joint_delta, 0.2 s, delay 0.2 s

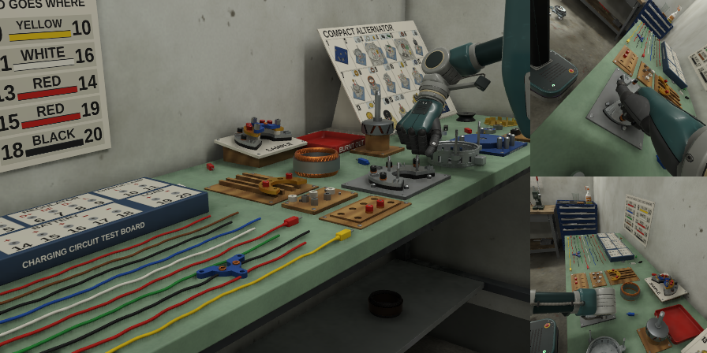R joints 76 72 -96 76 129 -73 -99, 470 -380 19, -1 0 -100, -1 100 0, 0, tips 55 99 78, 23 47 56, 5 45 53, -12 42 47, -30 43 44. Torso joints 711. Base. Camera -178 815 368, 66 -71 -27, -74 -67 -4

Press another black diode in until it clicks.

R492497500495502505492500t500500500i501503499m500503499r499503500l501501499 B500500500
